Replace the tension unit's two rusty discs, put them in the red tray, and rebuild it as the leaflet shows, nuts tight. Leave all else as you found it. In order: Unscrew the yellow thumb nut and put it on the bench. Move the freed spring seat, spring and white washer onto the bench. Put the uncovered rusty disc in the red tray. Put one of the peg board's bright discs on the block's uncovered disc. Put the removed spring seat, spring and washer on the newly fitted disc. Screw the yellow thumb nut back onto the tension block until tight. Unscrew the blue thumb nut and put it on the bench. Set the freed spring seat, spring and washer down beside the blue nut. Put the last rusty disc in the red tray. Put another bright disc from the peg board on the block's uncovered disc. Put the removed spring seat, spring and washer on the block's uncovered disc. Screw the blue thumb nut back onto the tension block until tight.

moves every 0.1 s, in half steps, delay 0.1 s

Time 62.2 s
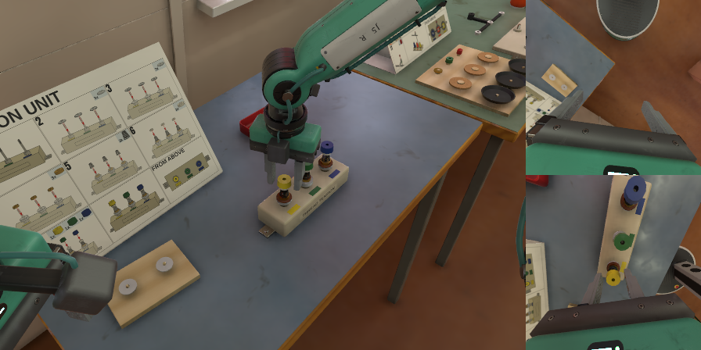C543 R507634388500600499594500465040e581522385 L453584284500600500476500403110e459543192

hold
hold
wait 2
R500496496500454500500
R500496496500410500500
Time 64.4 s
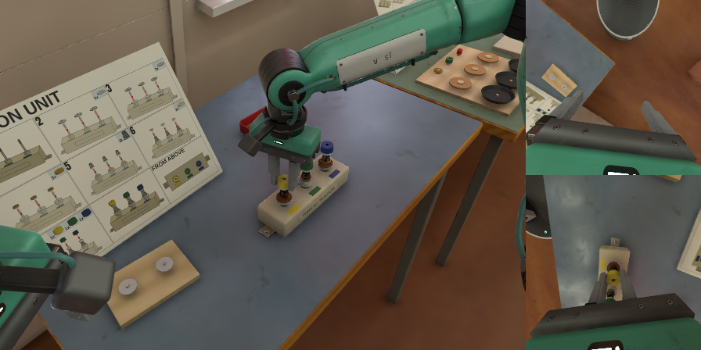C543 R507633388500600500403500526024e597558402 L453584284500600500476500403110e459543192

R506498500502394500500
R506498500502396500500
R506498500502396500500
R506498500502396500500
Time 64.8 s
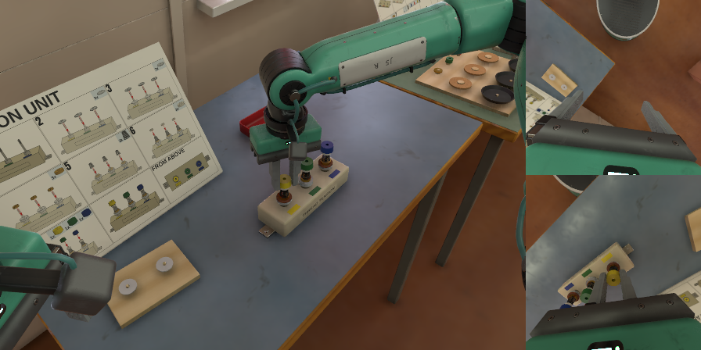C543 R507633388500600500414500449024e598563403 L453584284500600500476500403110e459543192

R506498500502396500500
R504498500502402500510
R504498500502438500509
hold
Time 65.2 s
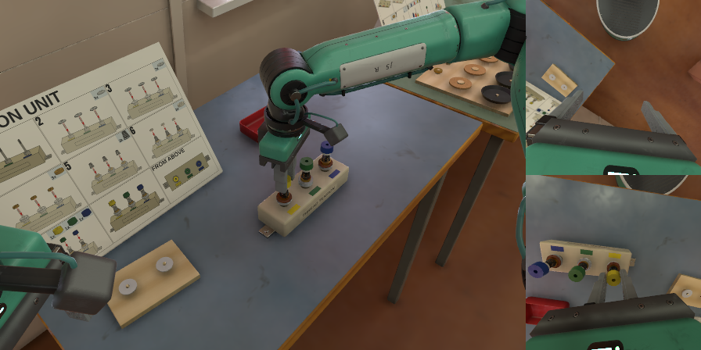C543 R507633388500600500466500406034e599567403 L453584284500600500476500403110e459543192

R504496498500498500500
R504496498500508500500
R502498498500548500500
R502498498500588500500
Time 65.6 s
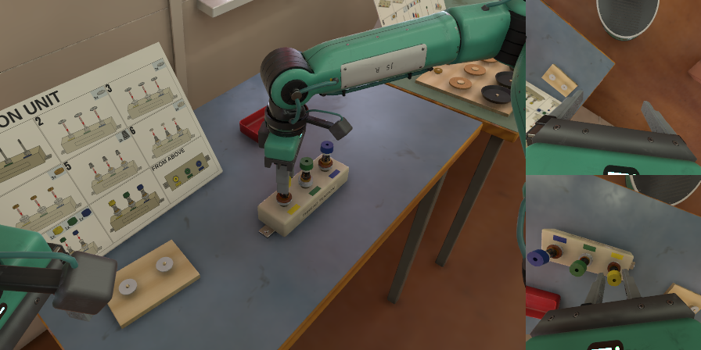C543 R507633388500600500472500404033e599567404 L453584284500600500476500403110e459543192

R502496498500606500500
R502496496500608500500e492468493
R504498496500608500500
R502498498500608500500
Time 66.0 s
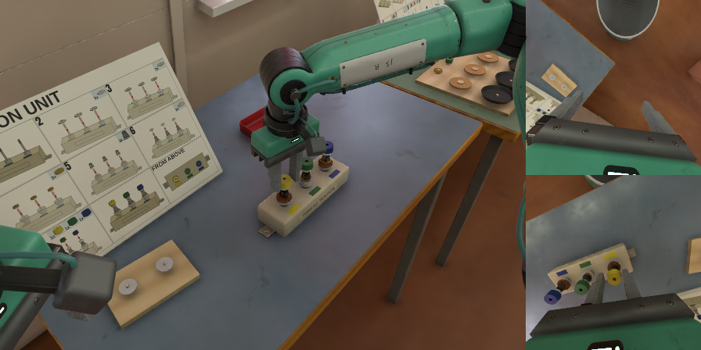C543 R507633388500600500414500448033e598562403 L453584284500600500476500403110e459543192

R502496498500610500500
R502496498500610502500
R502498498500608502500
R502498498500608500500
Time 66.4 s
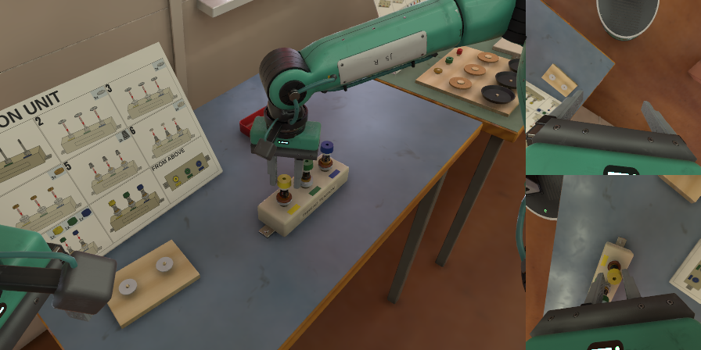C543 R507633388500600500408500539033e597555401 L453584284500600500476500403110e459543192

R502496498500610500500
R500496498500610500500
R500498496500608500500
R502498496500608500500e485464489
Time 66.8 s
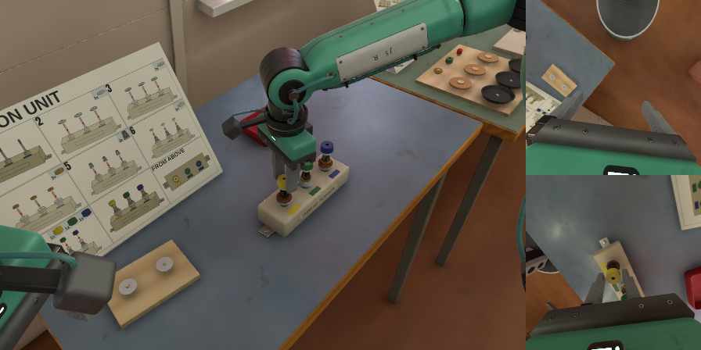C543 R507633388500600500457500590033e595550399 L453584284500600500476500403110e459543192

R502498498500610502500
R502496498500610502500
R502496498500608500500
R500498496500608500500e473456480
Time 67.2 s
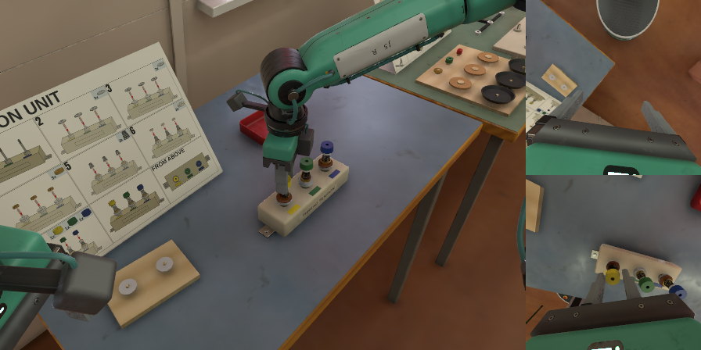C543 R507633388500600500539500592033e593542396 L453584284500600500476500403110e459543192

R500498498500608500500
R502496498500608500500
R502496498500610500500
R502498498500610500500
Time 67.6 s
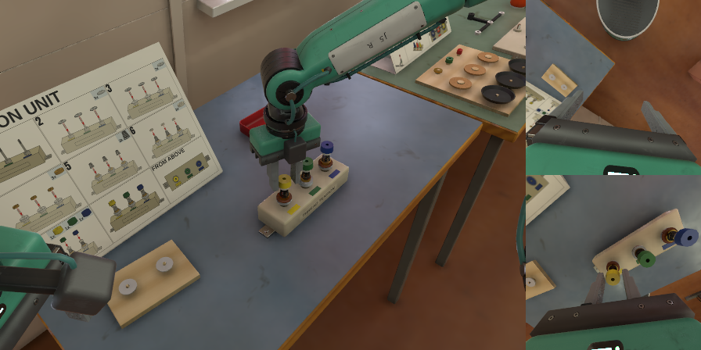C543 R507633388500600500594500534033e588532391 L453584284500600500476500403110e459543192

R500498498500608500500
R500496496500608500500
R502496496500608500500e470468476
R502496498500602502500e479482484
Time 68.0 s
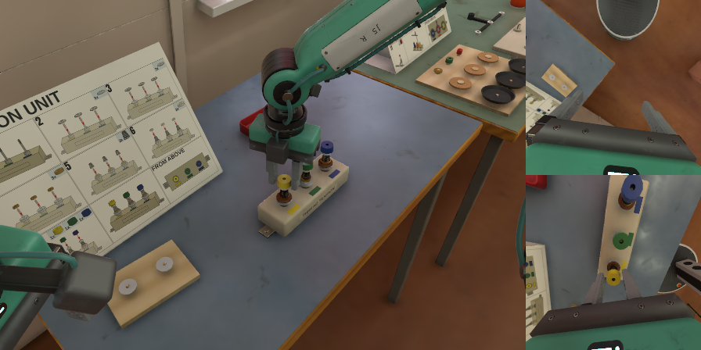C543 R507633388500600500588500452033e581522384 L453584284500600500476500403110e459543192

R502498498500562502500
R502498498500522500500
hold
R500498498500498500482
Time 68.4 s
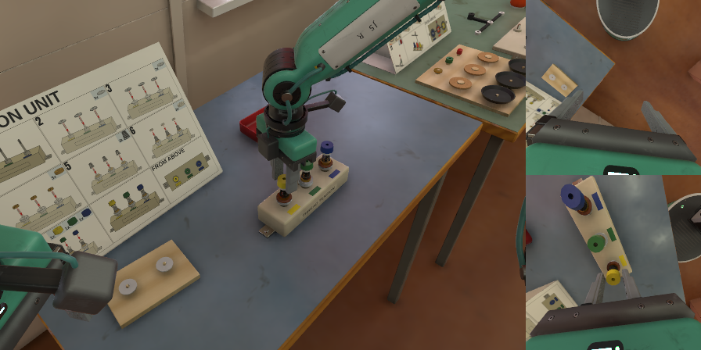C543 R507633388500600500555500416033e578519382 L453584284500600500476500403110e459543192

hold
hold
hold
hold
hold
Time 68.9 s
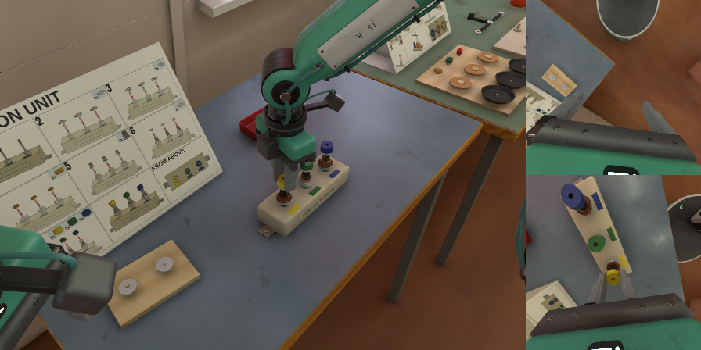C543 R507633388500600500555500417025e578519382 L453584284500600500476500403110e459543192

R502498498500454500500
R502498498500408500500
R502498498500394502500
R502498498500394500500
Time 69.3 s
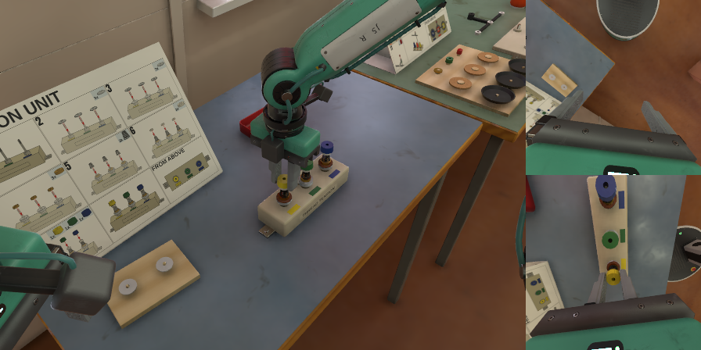C543 R507633388500600499591500458025e584526387 L453584284500600500476500403110e459543192

R502498498502392500500
R502498498502392500500
R502498498500392500500
R504498498500392500500
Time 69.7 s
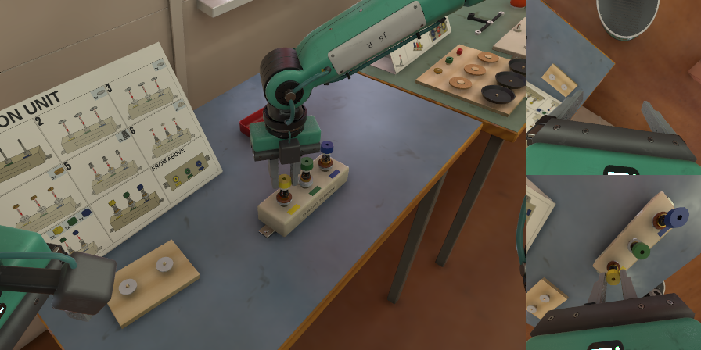C543 R507633388500600500596500529025e588533392 L453584284500600500476500403110e459543192

R504498498500392500500
R504498498500392500500
R504498498502392500500
R504498498500392500500
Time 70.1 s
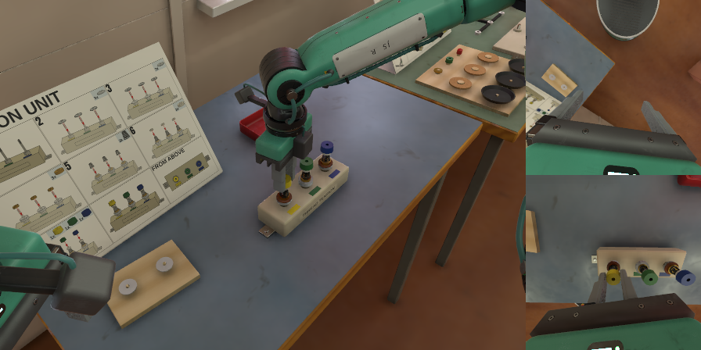C543 R507633388500600500534500594025e594545398 L453584284500600500476500403110e459543192

R504498498500394500500
R504498498502394500500
R504498498502392500500
R504498498502392500500
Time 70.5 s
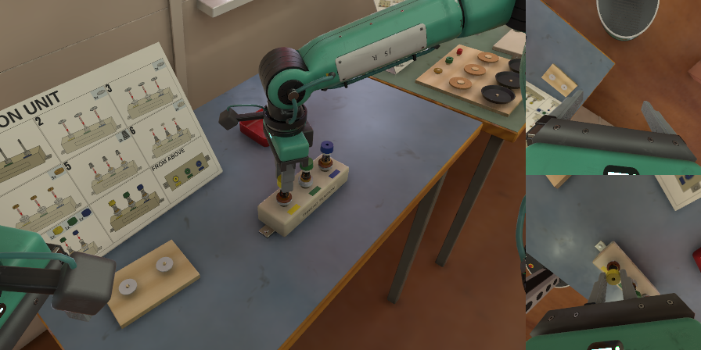C543 R507633388500600500463500593025e596551400 L453584284500600500476500403110e459543192

R504498498502392500500
R504498498502392500500
R504498498502392500500
R504498498500392500500
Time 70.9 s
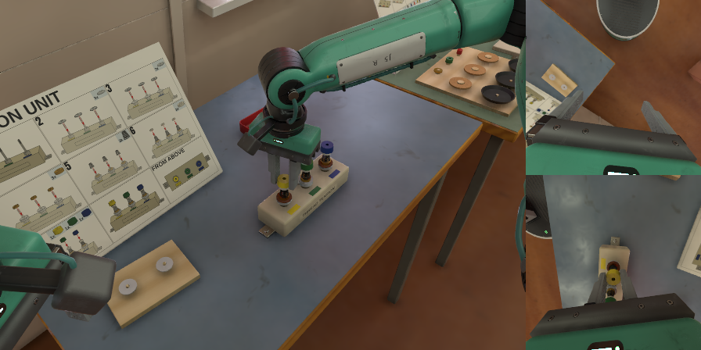C543 R507633388500600500403500526025e597560402 L453584284500600500476500403110e459543192

R504498498500392500500
R506498498500392500500
R506498498500392500500
R506498498500392502500
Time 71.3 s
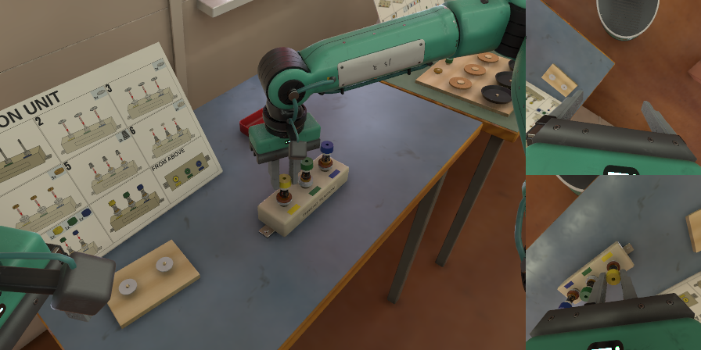C543 R507633388500600500410500455025e598564403 L453584284500600500476500403110e459543192

R504498498500392502500
R506498498500400500510
R506498498500438500508
R502498498500478500500
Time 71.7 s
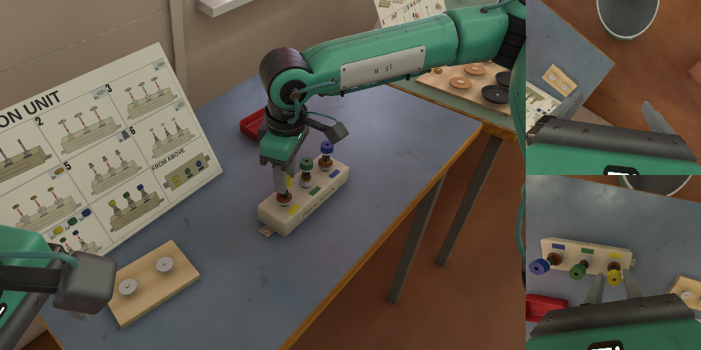C543 R507633388500600500468500405033e599569404 L453584284500600500476500403110e459543192

hold
R502498496500508500500
R504496496500548500500
R504496498500588500500
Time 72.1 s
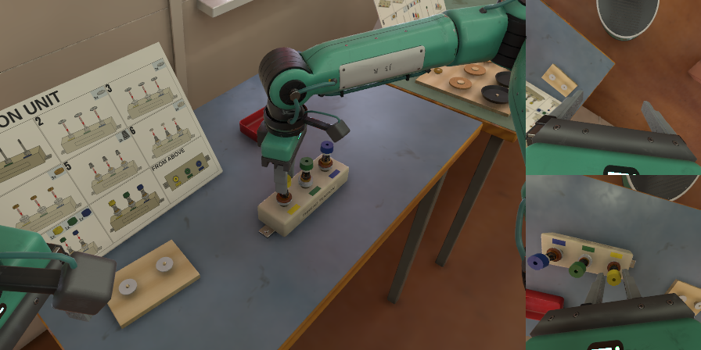C543 R507633388500600500463500407033e598569404 L453584284500600500476500403110e459543192

R502496498500606500500e496472496
R502498498500610502500
R502498498500610500500
R502496498500610500500
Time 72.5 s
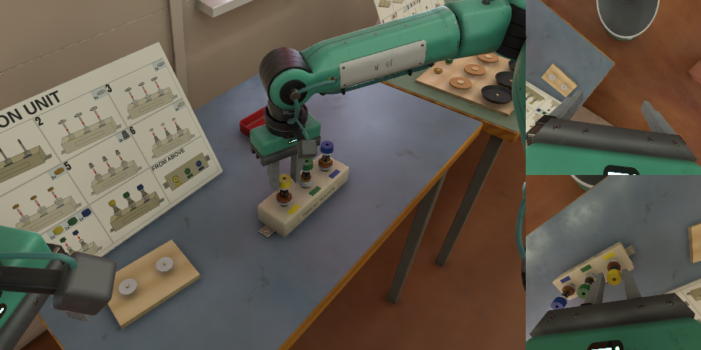C543 R507633388500600500407500462033e598564403 L453584284500600500476500403110e459543192

R502498498500608500500
R502498498500608502500
R504498496500610500500
R502496496500610500500
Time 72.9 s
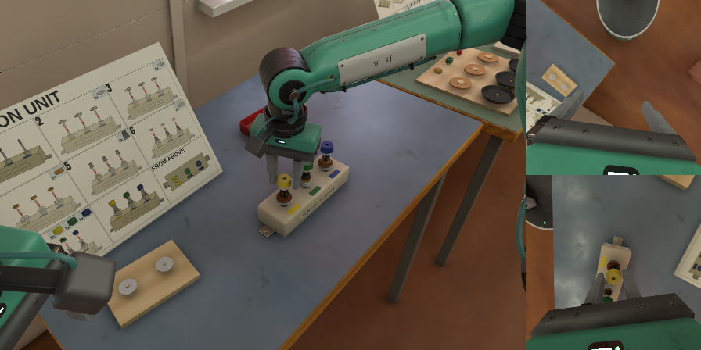C543 R507633388500600500410500543033e597559402 L453584284500600500476500403110e459543192

R502496498500608500500
R502498498500608500500
R502498498500608500500e489464491
R502496498500608502500
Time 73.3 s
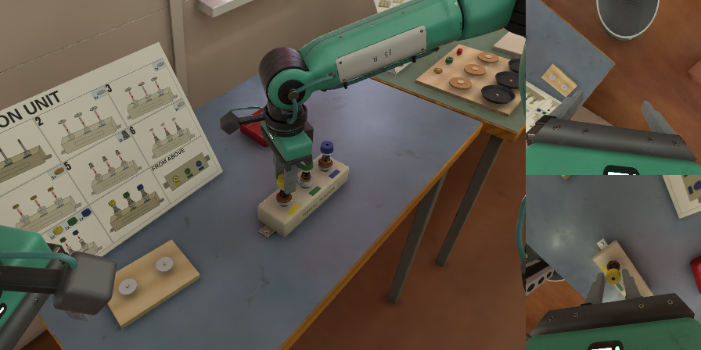C543 R507633388501600500472501596033e596553400 L453584284500600500476500403110e459543192

R500496498500608502500
R500498498500610500500
R502498498500610500500
R502498496500608500500
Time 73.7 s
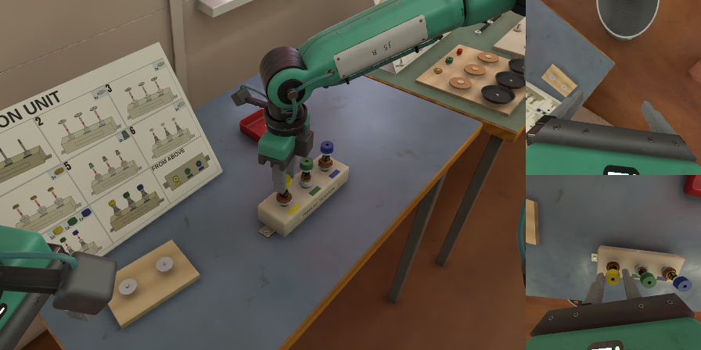C543 R507633388500600499553500585033e594545398 L453584284500600500476500403110e459543192

R502496496500608500500
R502496498500608500500e474454478
R502496498500610500500
R500498498500610500500
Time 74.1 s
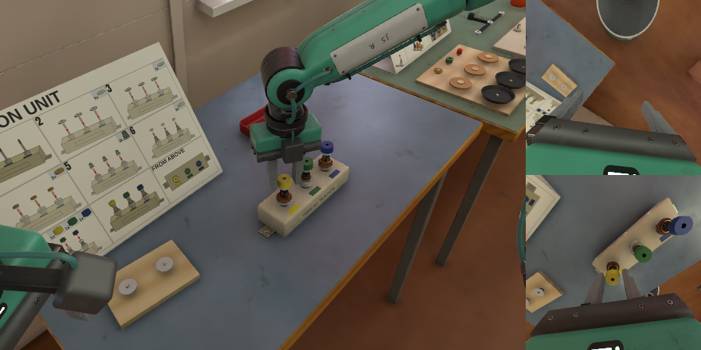C543 R507633388500600500600500507033e589533392 L453584284500600500476500403110e459543192

R500498496500608500500
R502498498500608500500
R500496498500608500500
R500496498500602500500
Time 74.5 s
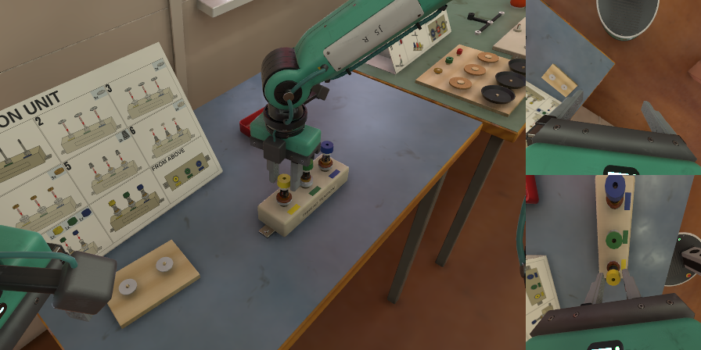C543 R507633388500600500579500439033e584525387 L453584284500600500476500403110e459543192

R502496498500562500500
hold
R502498498500502502500
R502498498500500502481
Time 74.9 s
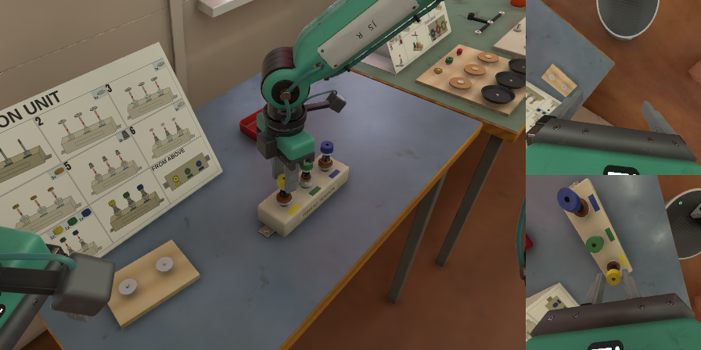C543 R507633388500600500550500414033e579519382 L453584284500600500476500403110e459543192

hold
hold
hold
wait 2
R500498498502454500500
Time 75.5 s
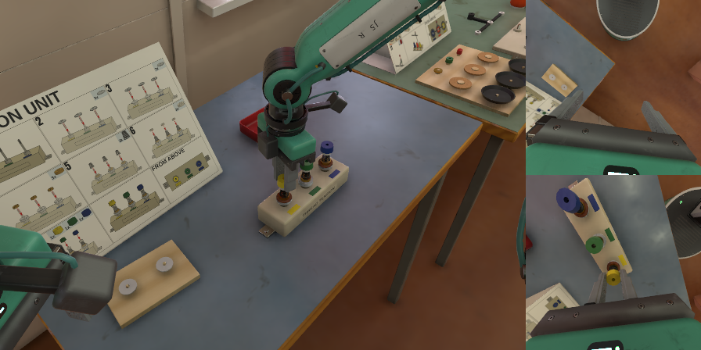C543 R507633388500600499550500414025e579519382 L453584284500600500476500403110e459543192

R500498498502406500500
R502498498500392500500
R502498498500392500500
R502498496502390500500
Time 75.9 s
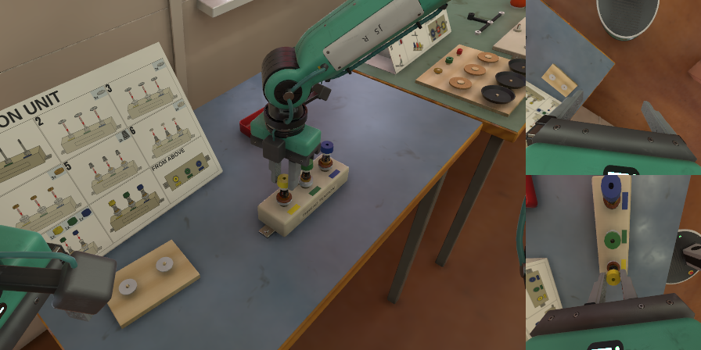C543 R507633388500600500588500453025e584526388 L453584284500600500476500403110e459543192

R502498496500390500500
R502498496500392500500
R504496496500392500500
R504498496500390500500
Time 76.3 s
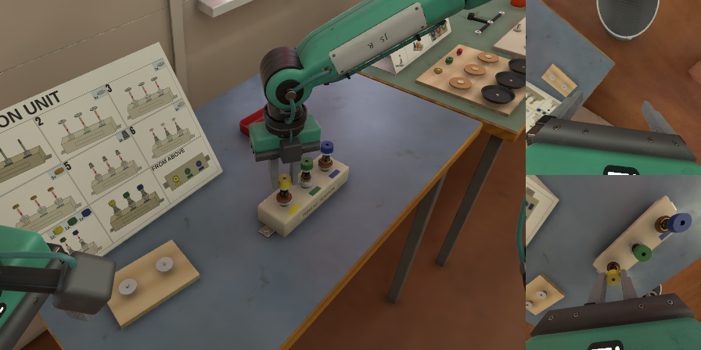C543 R507633388500600500594500534025e590536394 L453584284500600500476500403110e459543192

R504498496500390500500
R504498498500392500500
R504498498500392500500
R506498498502392500500
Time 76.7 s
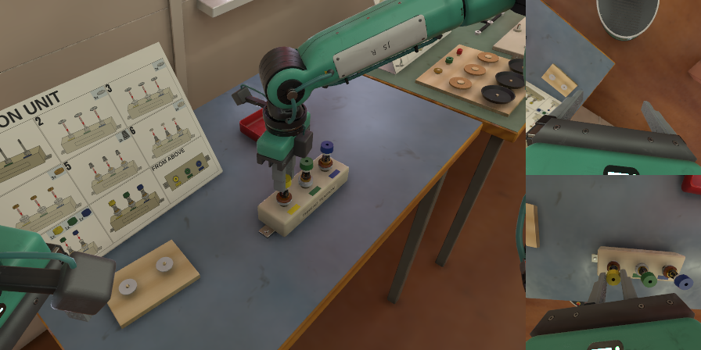C543 R507633388500600500528500596025e595548399 L453584284500600500476500403110e459543192

R506498498502390500500
R506498498502390498500
R506498498502390498500
R506498498502392500500
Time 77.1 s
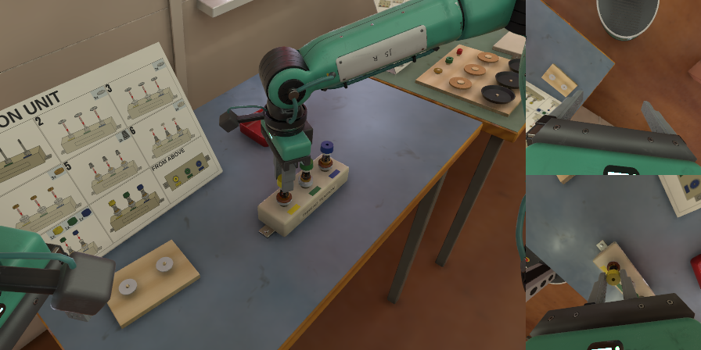C543 R507633388500600500456500590025e596554400 L453584284500600500476500403110e459543192

R506498500502392500500
R506498500502390500500
R506498500502390500500
R506498500502392500500
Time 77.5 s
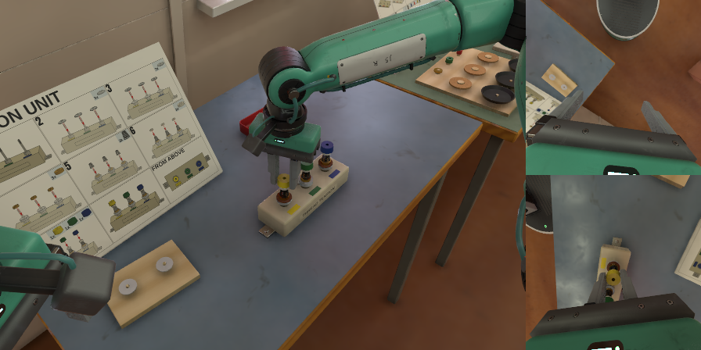C543 R507633388500600499404500527025e598561402 L453584284500600500476500403110e459543192

R506498500502392500500
R504498500502390500500
R504498500502390500500
R504498500502392502500
